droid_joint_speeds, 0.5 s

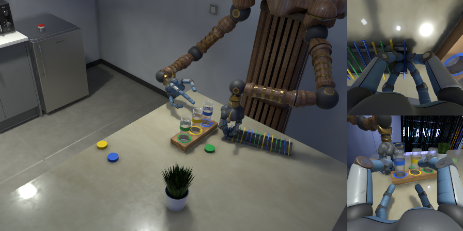R joints 84 37 -92 97 125 -62 49, 644 -176 129, 28 96 0, 68 -20 -70, 97, tips 0 -58 179, 59 0 179, 0 58 179, -59 -1 179. L joints 40 71 -98 108 69 -88 -135, 613 107 27, 0 0 -100, 91 -42 0, 19, tips 0 19 179, 20 0 179, 0 -20 179, -20 0 179. Torso joints 516. Base. Camera 1910 758 1123, -63 -51 -58, -66 75 6

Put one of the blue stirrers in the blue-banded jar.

[0.00, 0.00, 0.00, 0.00, 0.00, 0.00, 0.00, 0.50, 0.000, 0.000, 0.000, 0.000, 0.000, 0.000, 0.000, 0.000, 0.000, 0.000, 0.000, 0.000, 0.00, -0.01, -0.01, -0.01, -0.01, 0.01, 0.00, 1.00, 0.000, -0.018, -0.009, -0.026, 0.000, -0.014, 0.000, 0.025, -0.013, 0.025, 0.000, -0.013, 0.000, 0.000, 0.000, 0.000]
